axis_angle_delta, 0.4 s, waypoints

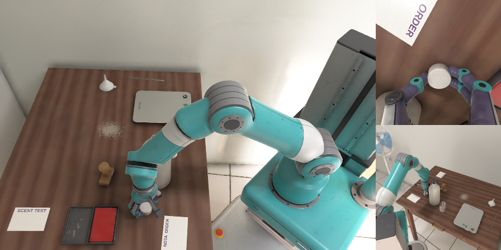R 379 -281 18, 0 0 -100, 98 -20 0, 27, tips 0 -20 122, 10 20 123, -10 21 123. Camera 623 54 873, -50 -42 -76, -69 72 6

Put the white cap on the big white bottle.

position: 0.0 0.0 3.5; rotation: 0.00 0.00 1.00 7.6; gripper: 1.1; thumb: 0.0 2.7 -1.3; index: 0.0 -2.2 -0.8; middle: 0.0 -2.2 -0.8
